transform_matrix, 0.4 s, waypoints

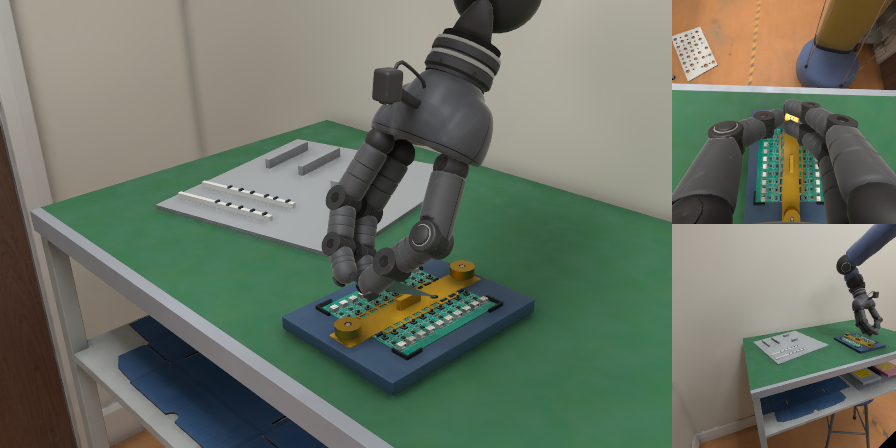R 702 -295 867, -58 -8 -81, -15 99 1, 0, tips 0 -10 176, 15 9 178, -15 9 178. Camera 390 -819 1189, 43 80 -41, 87 -50 -5
matrix: -0.804 -0.151 -0.575 0.702 -0.129 0.988 -0.080 -0.295 0.581 0.010 -0.814 0.867; gripper: 0.000; thumb: 0.000 -0.010 0.176; index: 0.015 0.009 0.178; middle: -0.015 0.009 0.178

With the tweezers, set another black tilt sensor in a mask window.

matrix: -0.807 -0.157 -0.569 0.702 -0.136 0.987 -0.081 -0.294 0.574 0.012 -0.819 0.864; thumb: 0.000 0.002 0.170; index: 0.015 -0.002 0.173; middle: -0.015 -0.001 0.173
